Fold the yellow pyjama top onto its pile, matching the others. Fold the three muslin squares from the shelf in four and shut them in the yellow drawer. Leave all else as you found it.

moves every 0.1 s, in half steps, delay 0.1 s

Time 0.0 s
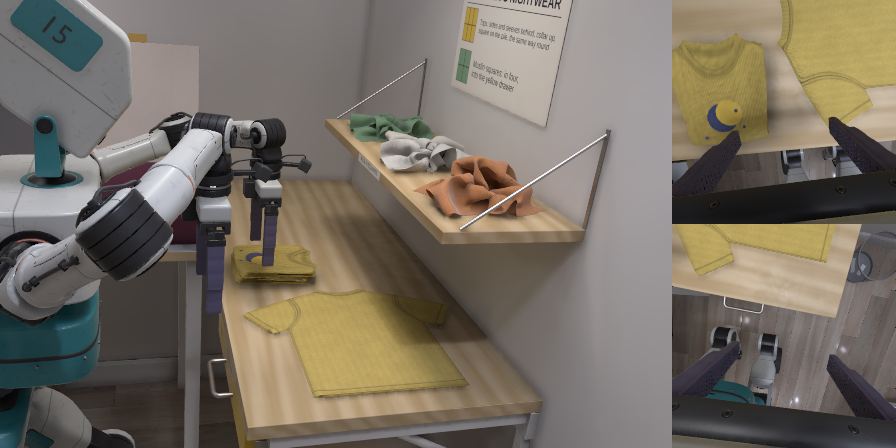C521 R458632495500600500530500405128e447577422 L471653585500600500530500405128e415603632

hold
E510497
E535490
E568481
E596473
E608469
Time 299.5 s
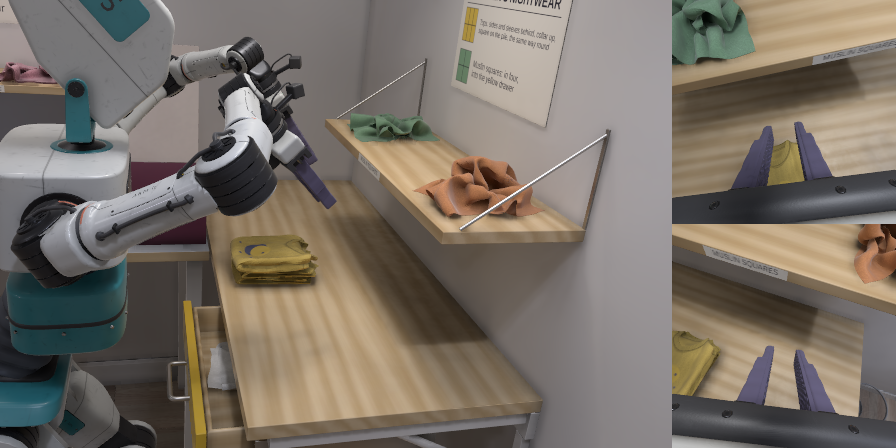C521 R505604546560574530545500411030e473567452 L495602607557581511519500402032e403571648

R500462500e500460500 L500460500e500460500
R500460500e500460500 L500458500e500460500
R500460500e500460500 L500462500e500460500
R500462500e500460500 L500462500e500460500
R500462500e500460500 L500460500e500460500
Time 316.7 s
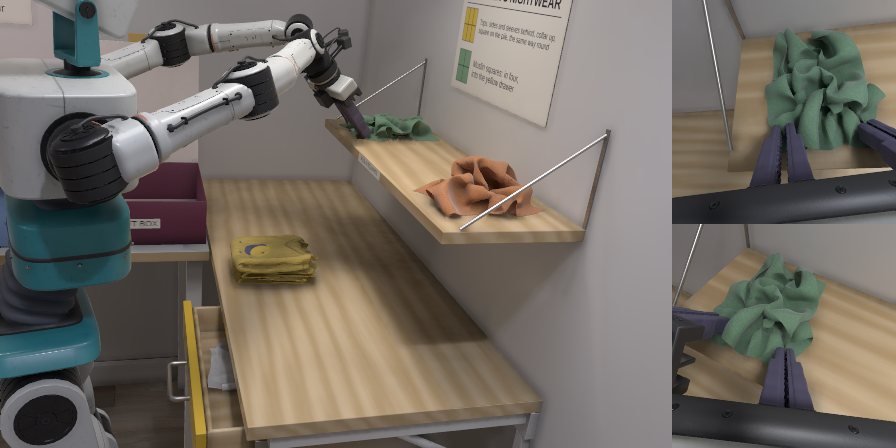C521 R525591629556573539556501417002e468554531 L519591656555580522534502406002e408552640

L505512491
hold
L504512493
R499510502497500500500
hold
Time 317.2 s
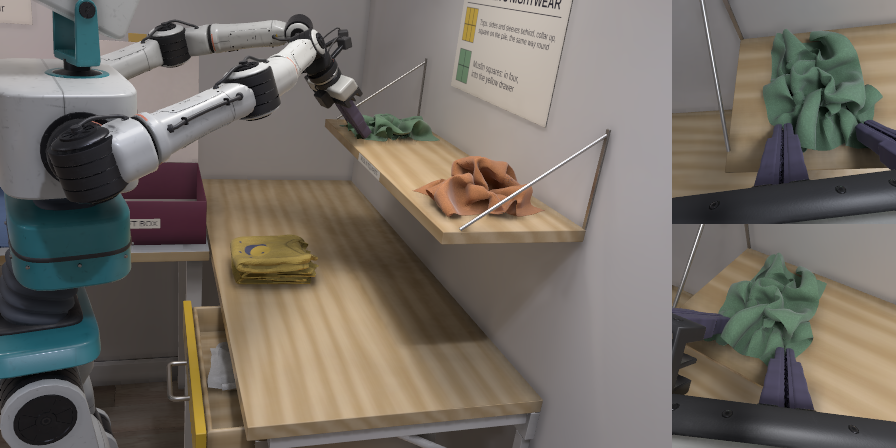C521 R525591629555573540557501418002e469554531 L519591655556580521534501406002e408552640

hold
R497496500 L502498494
R497482497 L501484496
R495470490 L500470494502500501500
R490464484 L497462495
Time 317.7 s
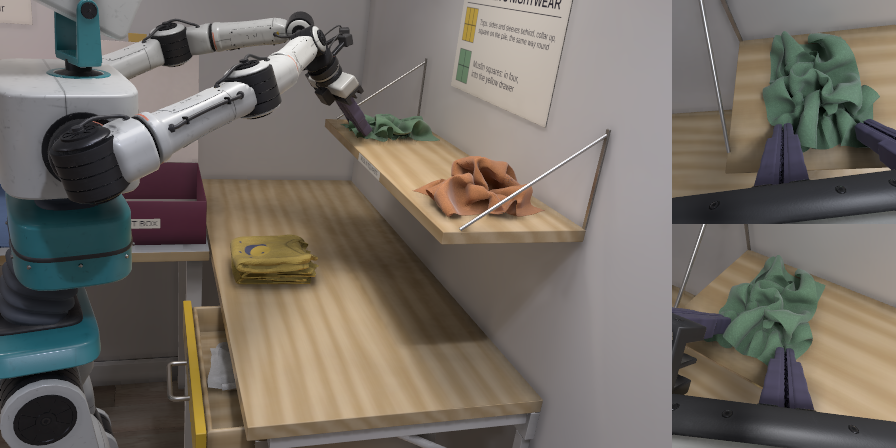C521 R525588628555574539557501418002e468552530 L519588655555581520533501406002e408551639

R491460476497500503500 L492458493502498501500
R494458468496500505500 L487458494500498503500
R490456454496500505500 L479456487499500504500
R486454443496502505500 L473454479499500504500
R485452436496502505500 L469452475
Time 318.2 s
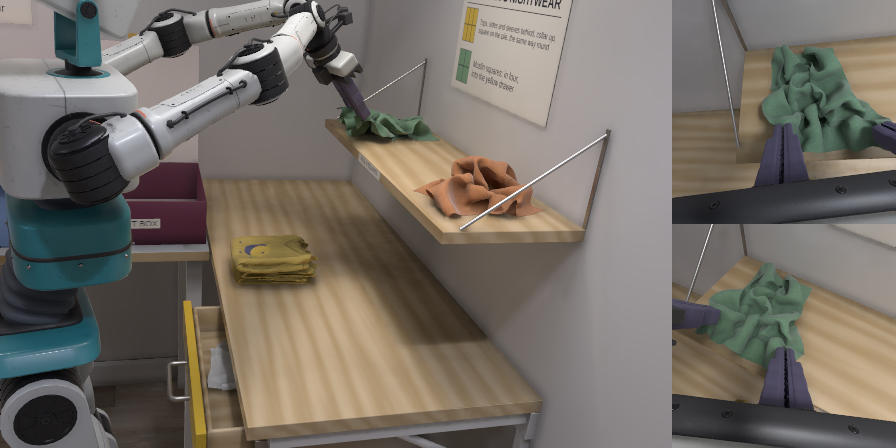C521 R522577619553576537557500418002e471546524 L515577652554582520534501406002e408546637

R483454434496500505500 L464454474497500503500
R482458433495500506500 L463458473
R480462435495500506500 L463462470499500504500
R478466438493500505500 L461466468500500506500
R476470439493500505500 L458468466499500507500
